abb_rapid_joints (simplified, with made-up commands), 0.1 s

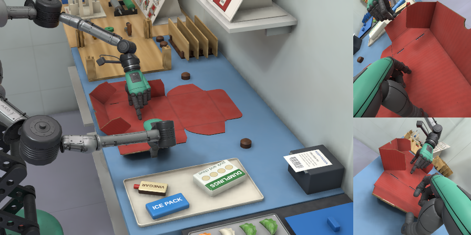R joints 64 53 -65 67 131 -73 -91, 533 -246 48, 2 34 -94, 5 94 34, 22, tips 17 21 105, 17 72 107, 6 44 74, -10 40 66, -21 39 59. L joints 84 30 -95 73 113 -49 -56, 547 29 15, 1 -1 -100, -8 100 -1, 63, tips 15 8 124, 14 -97 126, 6 -44 73, -10 -40 65, -21 -39 59. Torso joints 225. Base. Camera 236 -1527 975, 24 81 -53, 96 -29 -1
T_ROB_R: MoveAbsJ [64.3,53.4,-64.8,66.6,131.4,-72.9,-91.4], v10, fine, tool0;
T_ROB_R: g_MoveTo 21.9;
T_ROB_R: Set_thumb [16.7,21.1,105.2];
T_ROB_R: Set_index [16.7,72.4,107.5];
T_ROB_R: Set_middle [6.0,43.6,74.0];
T_ROB_R: Set_ring [-9.6,40.4,66.0];
T_ROB_R: Set_little [-20.9,39.3,59.4];
T_ROB_L: MoveAbsJ [84.3,29.8,-94.8,73.2,113.0,-49.1,-56.2], v10, fine, tool0;
T_ROB_L: g_MoveTo 63.3;
T_ROB_L: Set_thumb [14.7,8.2,123.9];
T_ROB_L: Set_index [14.3,-96.7,126.1];
T_ROB_L: Set_middle [5.9,-43.5,73.1];
T_ROB_L: Set_ring [-9.8,-39.9,65.4];
T_ROB_L: Set_little [-21.3,-39.2,58.5];
Set_torso [225.1];
Set_base [0.0,0.0,0.0];

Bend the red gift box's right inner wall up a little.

T_ROB_R: MoveAbsJ [61.8,50.7,-61.2,62.2,137.8,-76.4,-95.3], v200, fine, tool0;
T_ROB_R: g_MoveTo 18.0;
T_ROB_R: Set_thumb [15.7,25.2,105.0];
T_ROB_R: Set_index [16.8,72.7,107.7];
T_ROB_R: Set_middle [6.0,43.8,74.1];
T_ROB_R: Set_ring [-9.7,39.9,65.7];
T_ROB_R: Set_little [-20.6,39.4,59.5];
T_ROB_L: MoveAbsJ [82.6,28.7,-95.2,70.7,113.1,-48.9,-58.0], v150, fine, tool0;
T_ROB_L: Set_thumb [14.7,6.5,124.3];
T_ROB_L: Set_index [14.5,-99.2,126.1];
T_ROB_L: Set_middle [5.9,-43.5,73.2];
T_ROB_L: Set_ring [-9.9,-40.0,65.6];
T_ROB_L: Set_little [-20.7,-39.3,57.6];
Set_torso [223.9];
Set_base [0.0,0.1,0.0];
